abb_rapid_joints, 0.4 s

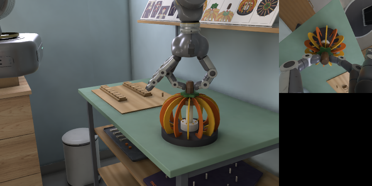R joints 2 39 5 105 -17 43 -160, 598 18 158, 0 0 -100, -91 41 0, 22, tips 0 -26 157, 30 123 158, 0 19 159, -30 123 158. Torso joints 865. Base. Camera 232 -800 414, 23 93 -29, 97 -25 -3
MoveAbsJ [2.1,39.0,5.1,104.6,-16.9,42.8,-160.1], vmax, fine, tool0;
g_MoveTo 21.8;
Set_thumb [0.0,-26.0,157.4];
Set_index [30.3,123.2,158.3];
Set_middle [0.0,19.1,159.5];
Set_ring [-30.3,123.2,157.8];
Set_torso [865.1];
Set_base [0.0,0.0,0.0];

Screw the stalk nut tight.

MoveAbsJ [0.2,38.7,2.5,104.9,-13.4,42.1,-149.6], vmax, fine, tool0;
g_MoveTo 5.3;
Set_thumb [0.0,-9.0,149.0];
Set_index [30.3,110.6,168.2];
Set_middle [0.0,-6.4,144.9];
Set_ring [-30.3,110.0,168.2];
Set_base [0.0,0.1,0.0];
